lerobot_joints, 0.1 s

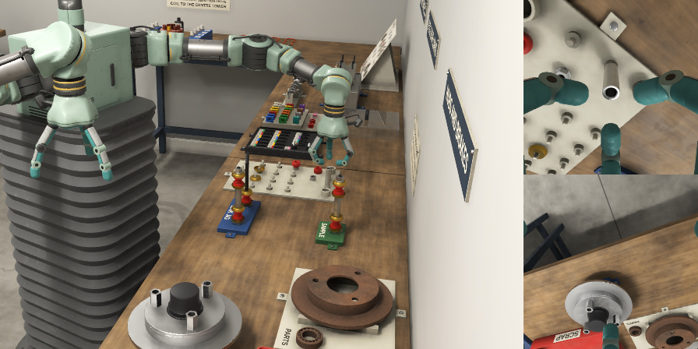R joints 110 70 -84 116 -126 138 120, 383 -368 284, 0 0 -100, 55 84 0, 142, tips 0 -82 147, 71 41 147, -71 41 147. L joints 91 37 -106 51 -108 94 -19, 628 378 80, 0 0 -100, 100 -7 0, 41, tips 0 29 133, 24 -14 133, -25 -14 133. Torso joints 404. Base. Camera 1246 -1190 776, -43 81 -40, 87 49 3
{"right_j1.pos": 109.8, "right_j2.pos": 69.6, "right_j3.pos": -84.3, "right_j4.pos": 116.2, "right_j5.pos": -125.7, "right_j6.pos": 138.3, "right_j7.pos": 119.9, "right_grip.pos": 100, "right_thumb_x.pos": 0.0, "right_thumb_y.pos": -81.8, "right_thumb_z.pos": 146.7, "right_index_x.pos": 70.7, "right_index_y.pos": 40.8, "right_index_z.pos": 146.7, "right_middle_x.pos": -70.7, "right_middle_y.pos": 40.8, "right_middle_z.pos": 146.7, "left_j1.pos": 90.9, "left_j2.pos": 36.8, "left_j3.pos": -105.5, "left_j4.pos": 50.8, "left_j5.pos": -107.9, "left_j6.pos": 94.3, "left_j7.pos": -19.1, "left_grip.pos": 29, "left_thumb_x.pos": 0.0, "left_thumb_y.pos": 28.9, "left_thumb_z.pos": 132.6, "left_index_x.pos": 24.4, "left_index_y.pos": -14.3, "left_index_z.pos": 132.5, "left_middle_x.pos": -24.6, "left_middle_y.pos": -14.2, "left_middle_z.pos": 132.7, "t1.pos": 404.4, "forward.pos": 0.0, "left.pos": 0.0, "turn_left.pos": 0.0}

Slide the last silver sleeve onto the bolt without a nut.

{"right_j1.pos": 109.8, "right_j2.pos": 69.6, "right_j3.pos": -84.3, "right_j4.pos": 116.2, "right_j5.pos": -125.7, "right_j6.pos": 138.4, "right_j7.pos": 119.9, "right_grip.pos": 100, "right_thumb_x.pos": 0.0, "right_thumb_y.pos": -81.8, "right_thumb_z.pos": 146.7, "right_index_x.pos": 70.7, "right_index_y.pos": 40.8, "right_index_z.pos": 146.8, "right_middle_x.pos": -70.7, "right_middle_y.pos": 40.8, "right_middle_z.pos": 146.8, "left_j1.pos": 89.9, "left_j2.pos": 36.6, "left_j3.pos": -105.2, "left_j4.pos": 50.5, "left_j5.pos": -108.0, "left_j6.pos": 92.9, "left_j7.pos": -18.7, "left_grip.pos": 29, "left_thumb_x.pos": 0.0, "left_thumb_y.pos": 28.8, "left_thumb_z.pos": 132.6, "left_index_x.pos": 24.2, "left_index_y.pos": -14.3, "left_index_z.pos": 132.7, "left_middle_x.pos": -24.3, "left_middle_y.pos": -14.1, "left_middle_z.pos": 132.8, "t1.pos": 404.5, "forward.pos": 0.0, "left.pos": 0.0, "turn_left.pos": 0.0}
